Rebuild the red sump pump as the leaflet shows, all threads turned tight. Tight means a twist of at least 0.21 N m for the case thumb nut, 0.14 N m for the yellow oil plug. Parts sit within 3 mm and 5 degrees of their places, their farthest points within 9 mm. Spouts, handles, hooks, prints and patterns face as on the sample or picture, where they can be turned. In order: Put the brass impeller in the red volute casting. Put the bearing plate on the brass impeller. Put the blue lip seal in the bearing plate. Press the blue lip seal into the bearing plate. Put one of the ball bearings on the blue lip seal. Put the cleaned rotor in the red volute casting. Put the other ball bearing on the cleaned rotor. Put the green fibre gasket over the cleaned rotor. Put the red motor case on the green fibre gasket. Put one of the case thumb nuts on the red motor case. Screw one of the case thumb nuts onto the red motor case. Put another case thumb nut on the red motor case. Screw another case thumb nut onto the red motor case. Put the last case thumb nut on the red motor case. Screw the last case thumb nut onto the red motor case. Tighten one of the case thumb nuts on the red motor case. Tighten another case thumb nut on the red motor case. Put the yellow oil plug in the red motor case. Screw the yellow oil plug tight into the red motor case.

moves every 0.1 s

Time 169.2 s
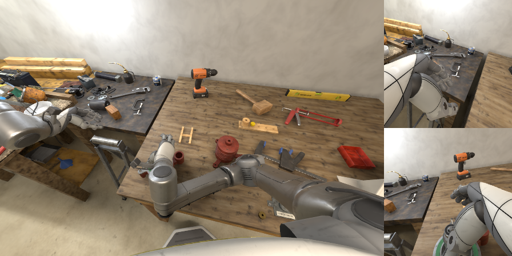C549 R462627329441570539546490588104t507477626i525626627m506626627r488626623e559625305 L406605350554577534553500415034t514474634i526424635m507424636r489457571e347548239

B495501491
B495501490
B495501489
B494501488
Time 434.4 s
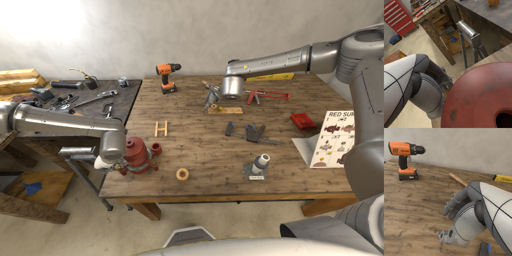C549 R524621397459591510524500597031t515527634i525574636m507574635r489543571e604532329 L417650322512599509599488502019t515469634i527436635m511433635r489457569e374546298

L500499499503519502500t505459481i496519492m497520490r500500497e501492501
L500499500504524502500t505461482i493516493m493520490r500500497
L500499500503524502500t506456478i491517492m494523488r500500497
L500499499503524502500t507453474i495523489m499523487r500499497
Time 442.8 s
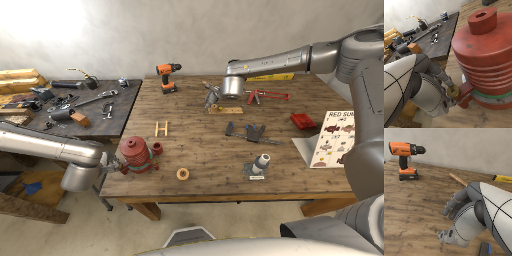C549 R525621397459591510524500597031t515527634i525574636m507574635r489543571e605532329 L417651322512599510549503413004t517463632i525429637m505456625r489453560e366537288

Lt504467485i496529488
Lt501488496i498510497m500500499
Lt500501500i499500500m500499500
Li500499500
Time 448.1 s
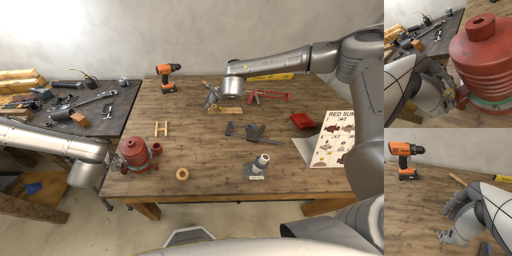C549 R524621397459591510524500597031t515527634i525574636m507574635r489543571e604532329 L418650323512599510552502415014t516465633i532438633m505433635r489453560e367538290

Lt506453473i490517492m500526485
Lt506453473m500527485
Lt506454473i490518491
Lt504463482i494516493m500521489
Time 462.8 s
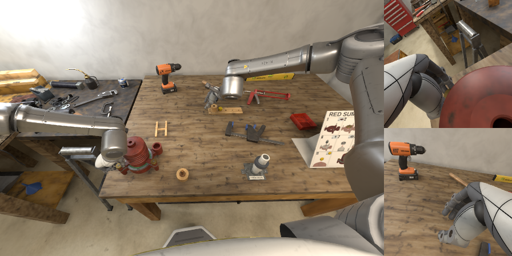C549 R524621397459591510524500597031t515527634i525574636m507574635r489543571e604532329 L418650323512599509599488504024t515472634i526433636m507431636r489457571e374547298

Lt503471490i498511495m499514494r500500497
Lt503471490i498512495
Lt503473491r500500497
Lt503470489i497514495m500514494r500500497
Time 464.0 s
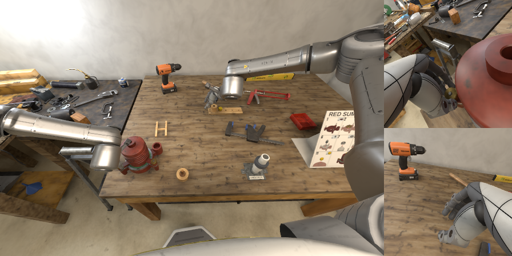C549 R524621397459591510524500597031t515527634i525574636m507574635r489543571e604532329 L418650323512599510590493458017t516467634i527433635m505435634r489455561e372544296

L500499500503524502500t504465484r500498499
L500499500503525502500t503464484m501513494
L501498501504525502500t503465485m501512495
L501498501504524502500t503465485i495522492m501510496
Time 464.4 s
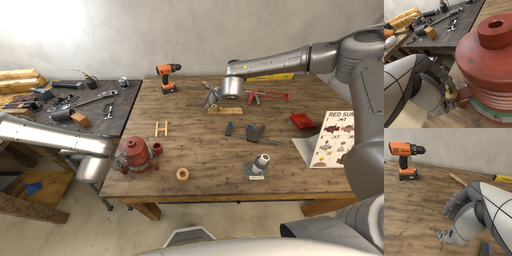C549 R524621397459591510524500597031t515527634i525574636m507574635r489543571e604532329 L417651323512599509573498432016t516467633i527432636m506438633r489453560e369541292

L502498502504524502500t503466485i495522491m500509496e495489492
L503498502503520502500t503465485i496523491
Lt503465485i497526490m499508497
Lt503465485i497527490
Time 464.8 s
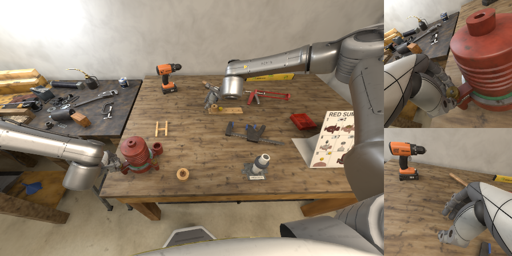C549 R524621397459591510524500597031t515527634i525574636m507574635r489543571e604532329 L417651323512599510549503413013t516465633i526431636m506441633r489453560e367537289

Lt503465484
Lt503465484m500505497
L505498502t501481494i499514496m500503499
Lt500499500i501500500m500501500
Lt500501500i502500500m500499500
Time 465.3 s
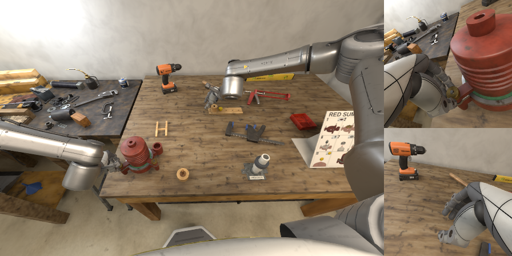C549 R524621397459591510524500597031t515527634i525574636m507574635r489543571e604532329 L417651323512599510549503413015t516467634i525430636m506442634r489453560e367537289

Li501499500
Lt500499499m500499499
Lt500499499i500499499m500498499
Lt500503499i500496499m501494500
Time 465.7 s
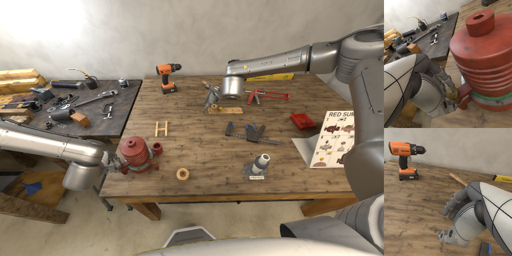C549 R524621397459591510524500597031t515527634i525574636m507574635r489543571e604532329 L417651323512599510549503413018t515469634i526428636m505440633r489453560e367537289

Lt499506500i500493499m501485501r500502505
Lt499506501i500496500m502483502r500503507
L503499500500500500500t499503501i499500500m502485502r500502508
Lt500500501i500503500m501497501r500501506
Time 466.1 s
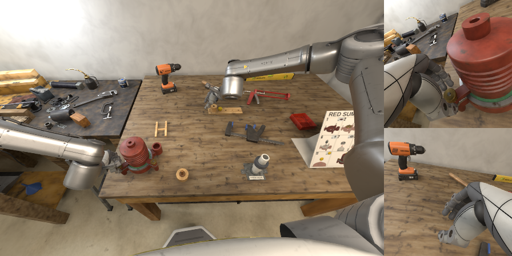C549 R524621397459591510524500597031t515527634i525574636m507574635r489543571e604532329 L418650323512599510548503413036t514475634i525424636m507421635r489456568e366537289

Lt500498500m500503500
L499499498r500500502
Lr500500501
Lr500500501
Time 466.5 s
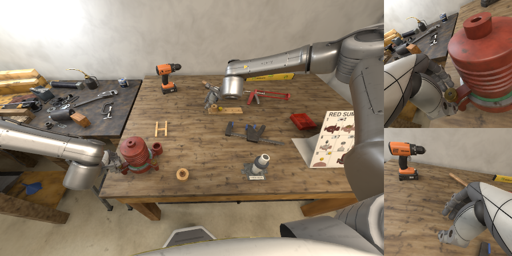C549 R524621397459591510524500597031t515527634i525574636m507574635r489543571e604532329 L418650323512599510549503413031t515473634i526426636m507426635r489456571e367537289

L501500500499488499500
L501500501496466497500
L501500501494451495500
L502499500493446495500e516518520
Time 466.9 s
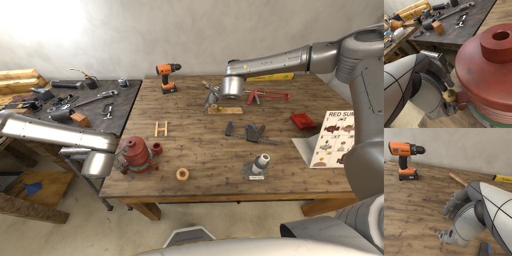C549 R524621397459591510524500597031t515527634i525574636m507574635r489543571e604532329 L417650324512599511581496442031t515473634i526426636m507426635r489456571e370542294

L502499499494458496500
L501499498497480498500
hold
L500499498
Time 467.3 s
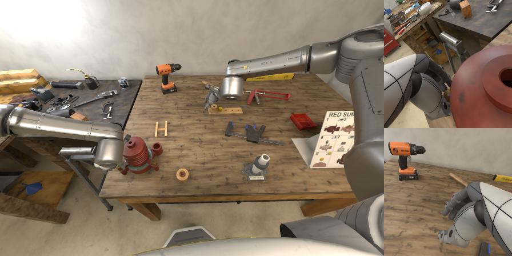C549 R524621397459591510524500597031t515527634i525574636m507574635r489543571e604532328 L418651323512599510597491477031t515473634i526426636m507426635r489456571e373546296

L501499499500500500500
Lt501497500i500504500m500503500
Lt501495500i500506500m500504500
Lm500504500
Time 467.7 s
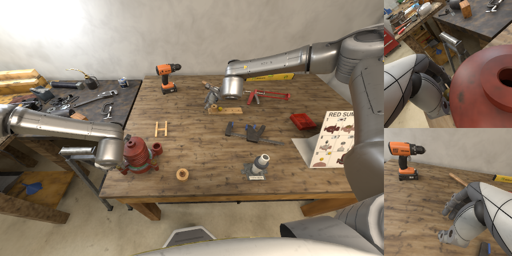C549 R524621397459591510524500597031t515527634i525574636m507574635r489543571e604532329 L418651324512599510597491477026t515471634i526429636m507428635r489456571e373546297

Lt500499500i500506500m500504500
Lt500501500i500506500m500504500
Lt500498500i499502500m500501500
Lt502476492i498510496m499509496r500500498
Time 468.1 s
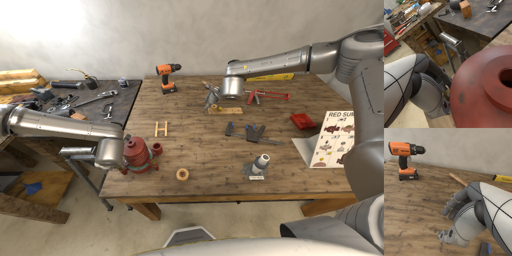C549 R524621397459591510524500597031t515527634i525574636m507574635r489543571e604532329 L418651324512599510597491477023t515471635i526433636m507431635r489456571e373546297

Lt506455479i496520491m499519490r500500497
Lt507450473i496524489m499522488r500500497
Lt508449470i495526488m499525487r500500497
L499499498t508448468i495527487m498526486r500500497
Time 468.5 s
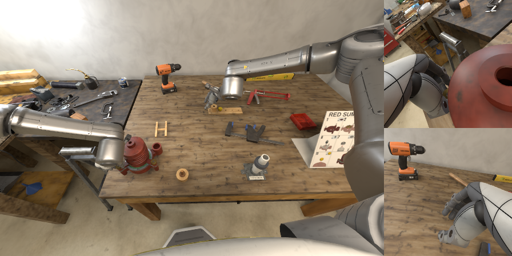C549 R524621397459591510524500597031t515527634i525574636m507574635r489543571e604532329 L418651324512599510597491477015t516466633i530439634m505431634r489456567e373546297

Lt508448468i494524488r500500497
L497499497501506501500t508450468i492514492m501528484r500500497
L497499495502517502500t507451469i494516492m502529484r500499497
L497499493502524502500t507451470r500499497
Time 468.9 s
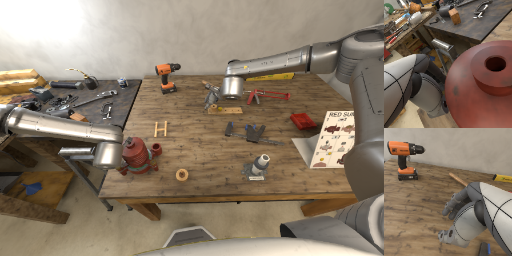C550 R524622396459591510524500597031t515527634i525574636m507574635r489543571e603532327 L418650324511599510593493465012t516463632i523441633m507430635r489456564e372545296

L496499492503526502500t507452470i498520490m499527486r500499497
L496499491503527502500t507452469e493488491
L495499491503527503500t507453470r500499498e491488489
L493500492503527503500t507455471i498509495e488490485
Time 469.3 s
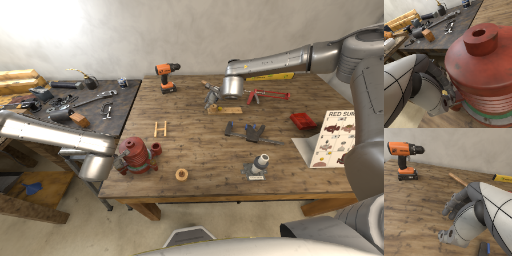C549 R524621396459591510524500597031t515527634i525574636m507574635r489543571e603531328 L419650324512599511568500427001t517458631i523453628m502428635r489455561e369541293

L491500493503527503500t506457471i499505496r499498499e488489484
L490499493502521503500t506459472i498505496e489488486
L491499493501510501500t506458471i495509496m503533484e494492492
Lt506460473e498497497
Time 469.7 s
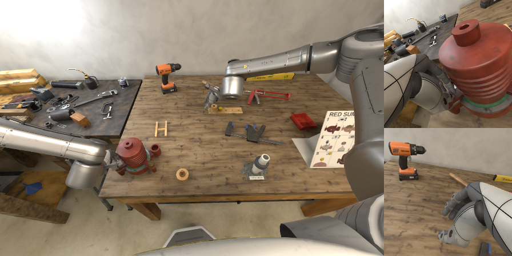C549 R524621397459591510524500597031t515527634i525574636m507574635r489543571e604532328 L418650324512599511548504413000t519448628i527444632m505437633r488453560e367538289

Lt506460473i495517493m502532484
Lt504469477i491525488m499521488
Lt502478484i491525488m499512493
Lt501479485m499511494
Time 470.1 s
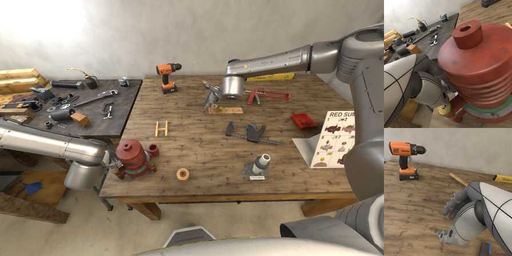C549 R524621397459591510524500597031t515527634i525574636m507574635r489543571e604532328 L418651324512599511549504413000t522434623i529441635m506452628r488453560e367538289

Lt499491494i493519491m500502498r501501503
Lt495517506i495502497m501487504r501501505
Lt493536510i497487500m502475506r501503508
Lt493538511i497486501m500474507r500501506
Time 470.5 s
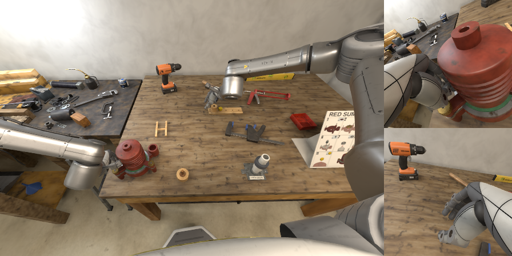C549 R524621397459591510524500597031t515527634i525574636m507574635r489543571e604532329 L418650323512599510549503413000t521441624i529437634m507435633r490455566e367538289

Lt493536511r500501506
Lm499495501r500501504
Lt497515502
Lt498511502i499500499
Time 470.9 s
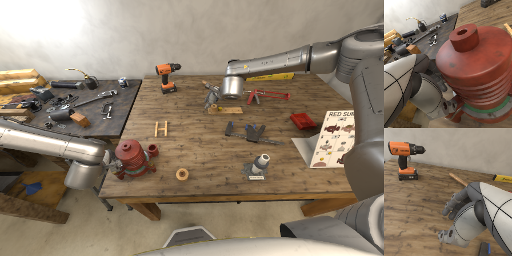C549 R524621397459591510524500597031t515527634i525574636m507574635r489543571e604532329 L418650324512599510549503413028t515470633i526426636m507425635r490457571e367537289

Lt498510502
hold
Lt499507501
Lt499507501
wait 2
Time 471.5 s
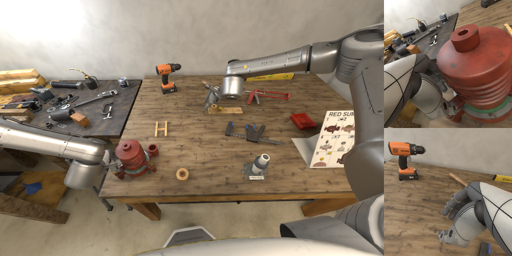C549 R524621397459591510524500597031t515527634i525574636m507574635r489543571e604532329 L418650324512599510549503413031t515473634i525426635m507426635r490457571e367537289

L497495495
L494490492500499500500
L494489492500493499500t500501501
L496491491499487499500t500498500
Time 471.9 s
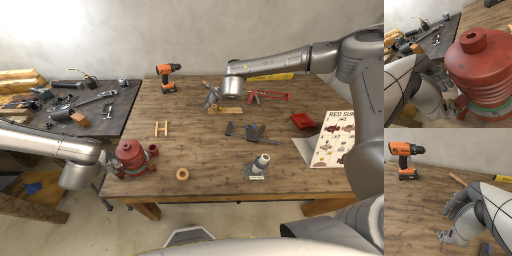C549 R524621397459591510524500597031t515527634i525574636m507574635r489543571e604532329 L416647322512599511553503415038t514480635i525426635m507426635r490457571e365535286

L498495492498484499500t501495500
L500497493498482499500t501494499
L500497493498482499500
L500497493498483498500
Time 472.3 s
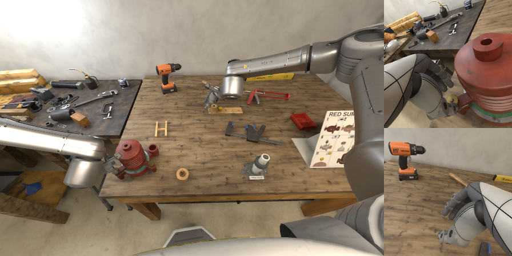C549 R524621397459591510524500597031t515527634i525574636m507574635r489543571e604532329 L416645319511599511573499432032t514474635i525426635m507426635r490457571e366537288

L500498493498486498500
L500498494499489499500e505501507
Le505500506
hold
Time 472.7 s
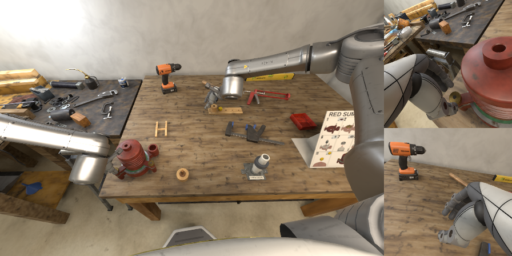C549 R524621397459591510524500597031t515527634i525574636m507574635r489543571e604532329 L415644317512599511583497445031t515473634i525426635m507426635r490457571e368538290

hold
hold
L500503500499496500500
L501507500499492499500
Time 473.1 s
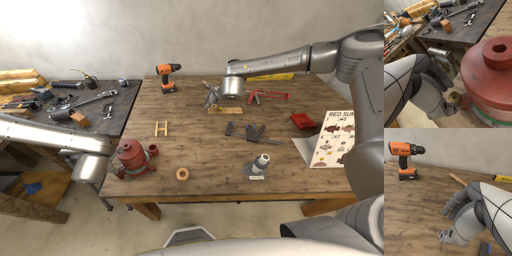C549 R524621397459591510524500597031t515527634i525574636m507574635r489543571e604532329 L415646317511599511585496448031t515473634i525426635m507426635r490457571e368539291

L502509501499493499500
L502510501499495500500
L501509500500497500500
L501507499
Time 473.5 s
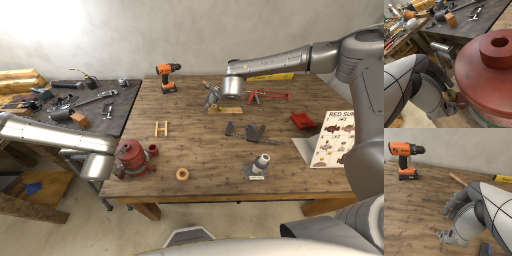C549 R524621397459591510524500597031t515527634i525574636m507574635r489543571e604532329 L416649317511599511589495454031t515473634i525426635m507426635r490457571e370543293

hold
hold
hold
Lt501496500i500502500m500503500
Lt501495500i500504500m500505500
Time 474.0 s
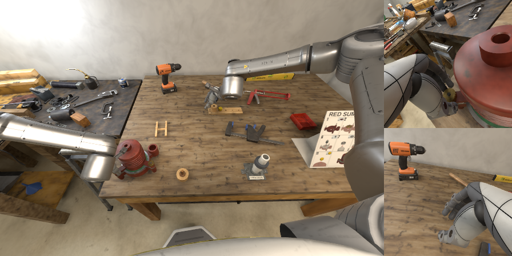C549 R524621397459591510524500597031t515527634i525574636m507574635r489543571e604532329 L416650318511599511589495454029t515472634i525427635m507427635r490457571e370544293

Lt501495500
Lt500500499i500504500m500505500
Lt500501500i500504500m500501500
Li500504500
Li500502500
Lt502482495i499507497m500510496r500500499
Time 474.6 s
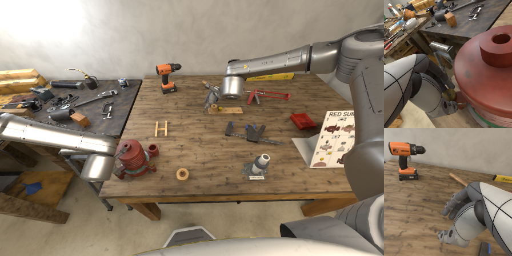C549 R524621397459591510524500597031t515527634i525574636m507574635r489543571e604532329 L416650318511599511589495454024t515471634i525432635m507430636r490457571e370544293

Lt504465486i498515494m499517492r500500497
Lt504465486i498516494m499517492
Lt504466486i498517494m499518492r500500497
Lt504463483i497519492m500519491r500500497
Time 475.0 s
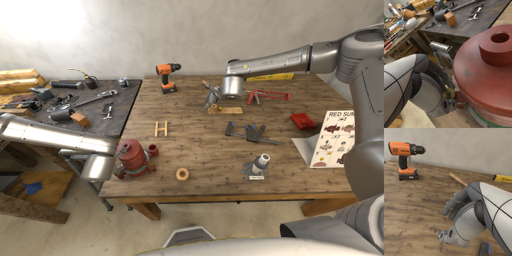C549 R524621397459591510524500597031t515527634i525574636m507574635r489543571e604532329 L416650317511599511589495454019t516468634i526433635m506432634r490457568e370544293

L500499499501506501500t505459480i496521492m500521490r500500497
L499499498502517502500t506455477i495522491m500523489r500500497
L499499498503525502500t506455477r500500497
L499499498503527503500t506455476r500499497
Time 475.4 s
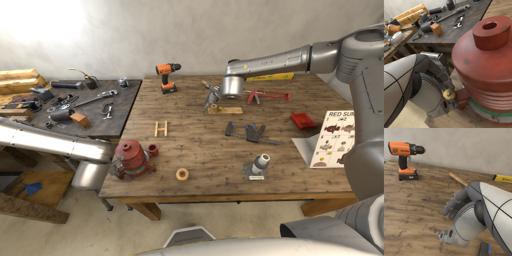C549 R524621397459591510524500597031t515527634i525574636m507574635r489543571e604532329 L415650317511599511574499432019t515468634i525434635m511432635r490456564e368542291

L500499498503525502500t506454476r500499497
L501499498502520502500t506454476e496492493
L503499498502516501500t506455476i498523490r500499498e494496491
L504500498502515501500t506455477e474518462
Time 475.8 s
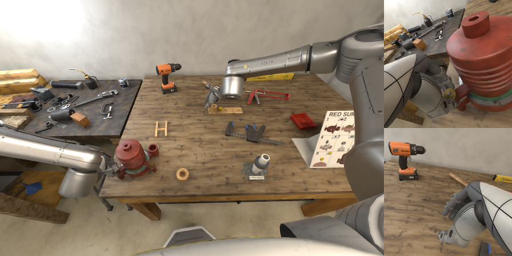C549 R524621397459591510524500597031t515527634i525574636m507574635r489543571e604532329 L416651317511599510552503415018t516467634i527434635m510432635r490455561e365539287

L501499499502511501500t506455477r499499499e472525456
Lt506456477i494521491m495524488r499498499
Lt506456477
L502498500t506456477
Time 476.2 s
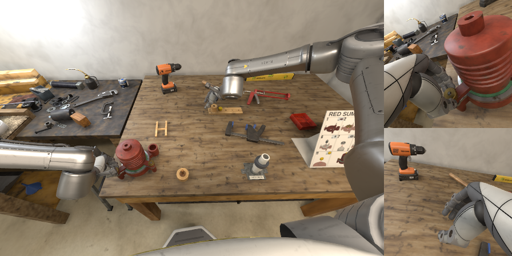C549 R524621397459591510524500597031t515527634i525574636m507574635r489543571e604532329 L416650318511599511546504412018t516467634i526433635m510432635r489453560e358545276

Lt506459480i496521491m495523488
Lt502480494i498510497m497510496
Lt500501500i501500500m501500500
Li500499500m502499500
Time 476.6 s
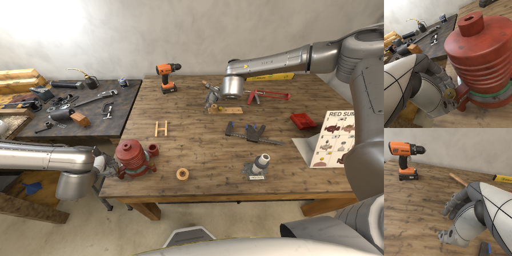C549 R524621397459591510524500597031t515527634i525574636m507574635r489543571e604532329 L416650317511599511546504411021t515469634i527432635m509431635r489453560e358545276

Li500499500m502499500
Lt500500499i499499500
Lt500501500i499498500m501499500
Lt499504499i500494499m500495499r500501502
Lt499504500i500495499m499494499r500503506
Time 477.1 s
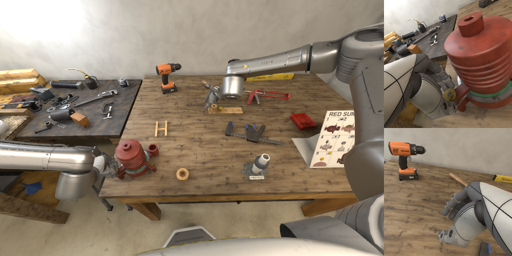C549 R524621397459591510524500597031t515527634i525574636m507574635r489543571e604532329 L416650317512599511546505411028t515472633i527428635m511427635r489454561e357545275

Lt500502500i499496500m497495499r501503507
Lt500500501m497499501r501502507
Lr500501505
Lm499502501r500500504
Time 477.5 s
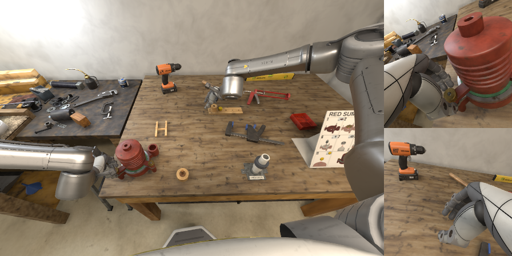C549 R524621397459591510524500597031t515527634i525574636m507574635r489543571e604532329 L416650317512599511546505411032t515473634i526425635m508425635r489457569e357545275

hold
hold
L500494498500495500500
L499487497500489500500
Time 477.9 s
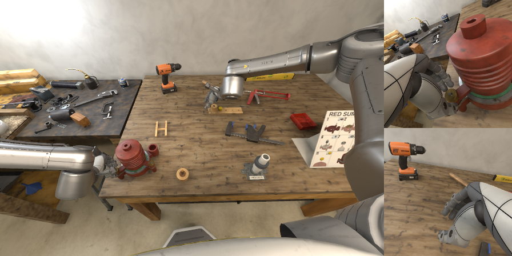C549 R524621397459591510524500597031t515527634i525574636m507574635r489543571e604532329 L415648317511599512550504414032t515473634i526426635m507426636r489456571e358545275

L498481496500487500500
L497478494500487501500
L497480495500490501500
L497485496500494500500
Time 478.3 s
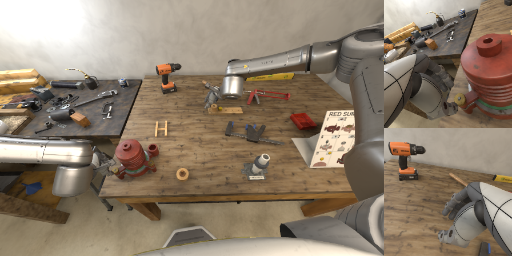C549 R524621397459591510524500597031t515527634i525574636m507574635r489543571e604532329 L414640316509599513564505423032t515473634i526426635m507426636r489456571e357542275

L499492497500497500500
hold
hold
hold
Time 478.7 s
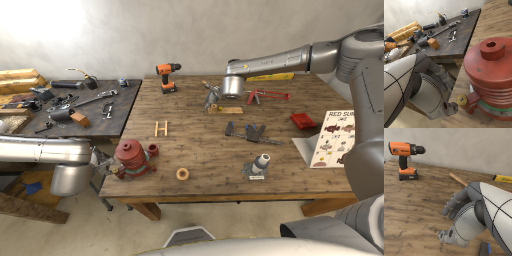C549 R524621397459591510524500597031t515527634i525574636m507574635r489543571e604532329 L414639315508599514566505425032t515473634i526426635m507426636r489456571e357541275

L488495504498492501500t500501500i500499500m499498500
L477491510497484503500
L475491516497481504500
L479493521497481504500
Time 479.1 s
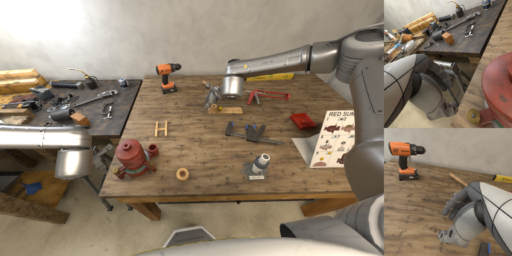C549 R524621397459591510524500597031t515527634i525574636m507574635r489543571e604532329 L404636321502599511581505441034t514474634i526425635m506424636r489456571e358538275

L484495525496480503500
L488495528496481503500
L491496530496481503500
L495497531496481503500
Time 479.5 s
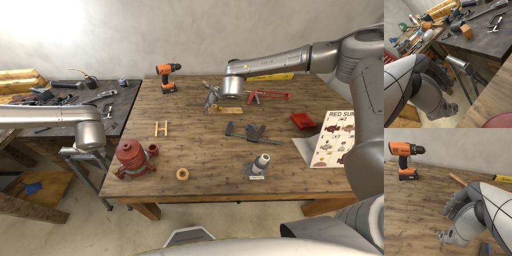C549 R524621397459591510524500597031t515527634i525574636m507574635r489543571e604532329 L399635333496600504594505467034t514474634i526425635m506424636r489456571e363539284

L501498531496481502500
L506498532496481502500
L510499531496481502500
L513500530496482501500
